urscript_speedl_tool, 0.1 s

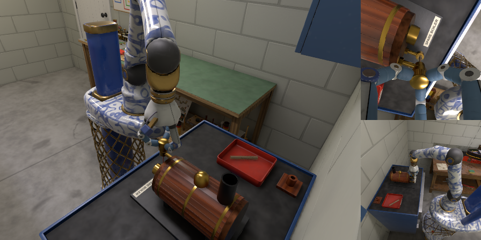R -30 399 455, 0 100 1, -66 -1 76, 21, tips 0 -21 132, 15 8 132, -16 9 133. Base. Camera 540, 3 57 82, 100 -5 0

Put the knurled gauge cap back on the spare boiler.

speedl(in_tool([0.000, 0.000, 0.000, 0.00, 0.00, -0.35]), a=5)
rq_move(219)
set_thumb([0.000, -0.031, 0.010])
set_index([0.040, 0.010, 0.010])
set_middle([-0.040, 0.020, 0.010])
set_base([0.000, 0.000, 0.00])
